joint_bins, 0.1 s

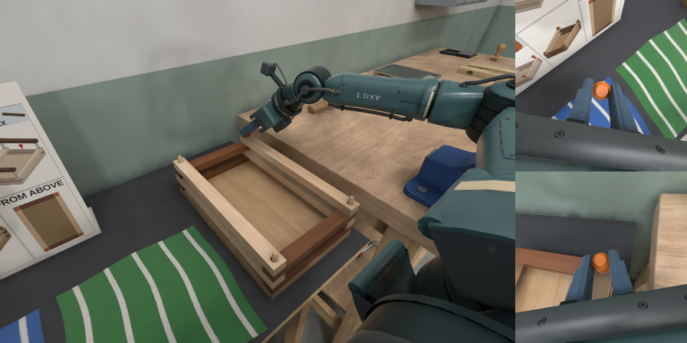R joints 102 79 -105 99 -86 39 -2, 561 -397 114, 70 26 -67, 35 -94 0, 21. L joints 100 59 -84 118 96 -70 11, 456 156 169, 33 -39 -86, -76 -65 0, 21. Torso joints 283. Base. Head -39 38. Camera 97 -54 424, 61 -50 -61, -63 -78 0

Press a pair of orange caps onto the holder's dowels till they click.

127 128 128 128 128 127 128 29 128 128 128 128 128 128 128 29 128 128 128 128 128 128
